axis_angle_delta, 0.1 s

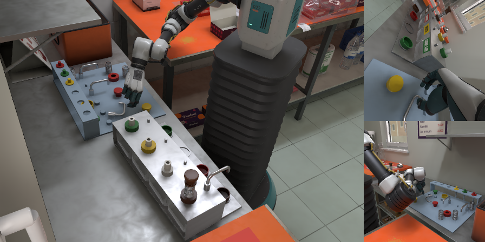R 396 -355 878, 24 -27 -93, 75 66 0, 29, tips 15 26 124, 24 69 125, 6 71 125, -10 40 65, -22 39 59. Base. Camera 1298 416 1834, -65 -37 -67, -55 83 7

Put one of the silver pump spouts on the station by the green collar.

position: 1.3 -1.0 -0.2; rotation: -0.75 -0.64 -0.17 9.0; gripper: 3.1; thumb: 0.0 -0.2 0.0; index: 0.0 0.2 0.0; middle: 0.0 0.0 0.0; ring: 0.0 0.0 0.1; little: 0.0 0.0 0.0
base: 0.0 0.0 0.0
